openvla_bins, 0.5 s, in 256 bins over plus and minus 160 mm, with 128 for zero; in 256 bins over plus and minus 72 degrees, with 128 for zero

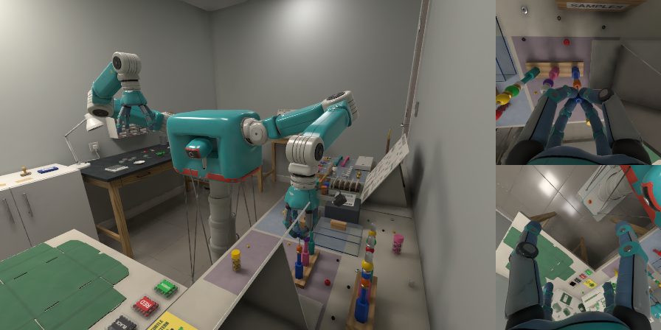R -401 -141 854, 5 95 29, 84 12 -52, 126, tips 0 -73 123, 72 0 123, 0 72 123, -72 0 123. L 134 173 595, 0 97 23, 25 23 -94, 11, tips 0 11 123, 11 0 123, 0 -13 123, -14 0 123. Base. Camera 496, -5 -95 -29

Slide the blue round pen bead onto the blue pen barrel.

128 128 128 128 128 128 255 128 128 128 128 128 128 128 128 128 128 128 128 129 147 134 128 128 128 0 128 128 128 128 128 128 128 128 128 128 127 128 128 128 128
